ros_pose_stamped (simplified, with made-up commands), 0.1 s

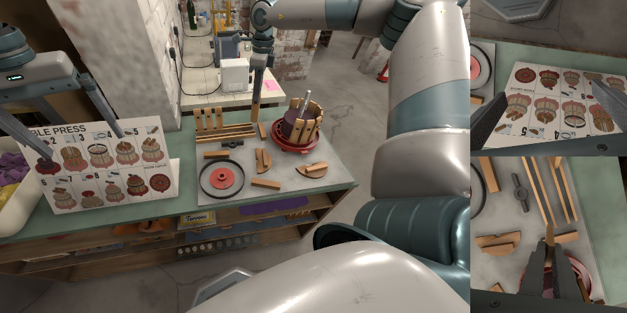R 654 -388 230, 1 0 -100, 72 -69 0, 11. L 520 143 334, 0 0 -100, 0 100 0, 128. Base. Camera 125 -35 609, 58 -28 -76, -44 -90 0
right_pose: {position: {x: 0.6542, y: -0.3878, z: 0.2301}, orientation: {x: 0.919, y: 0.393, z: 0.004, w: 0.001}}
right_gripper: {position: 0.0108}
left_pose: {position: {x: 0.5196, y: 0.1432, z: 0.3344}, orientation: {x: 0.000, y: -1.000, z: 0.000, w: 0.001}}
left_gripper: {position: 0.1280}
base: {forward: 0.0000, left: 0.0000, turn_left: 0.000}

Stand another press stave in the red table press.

right_pose: {position: {x: 0.6048, y: -0.4298, z: 0.2208}, orientation: {x: 0.961, y: 0.276, z: -0.002, w: 0.000}}
right_gripper: {position: 0.0000}
left_pose: {position: {x: 0.5197, y: 0.1431, z: 0.3344}, orientation: {x: 0.000, y: -1.000, z: -0.001, w: 0.001}}
base: {forward: 0.0000, left: -0.0001, turn_left: 0.000}
